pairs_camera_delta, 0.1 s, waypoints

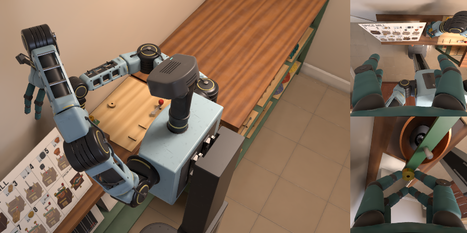R -373 84 1735, -9 85 52, 100 6 7, 19, tips 19 -18 130, 19 17 130, -19 5 127, -19 -6 126. L -366 -52 1308, -9 65 76, 51 -62 59, 112, tips 19 66 131, 19 -66 131, -19 -66 131, -19 66 131. Base. Camera 1572, 9 -65 -76

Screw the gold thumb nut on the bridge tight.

R: position x=-8 y=-2 z=+1 rotation rx=-2.8 ry=+20.4 rz=+24.5 grip=-15 thumb thumb_x=+0 thumb_y=+19 thumb_z=-8 index index_x=+0 index_y=-26 index_z=-13 middle middle_x=+0 middle_y=-15 middle_z=-8 ring ring_x=+0 ring_y=+15 ring_z=-8 | L: position x=+0 y=+0 z=+0 rotation rx=+0.0 ry=-0.1 rz=+0.1 | base forward=+1 left=+0 turn_left=+0.0
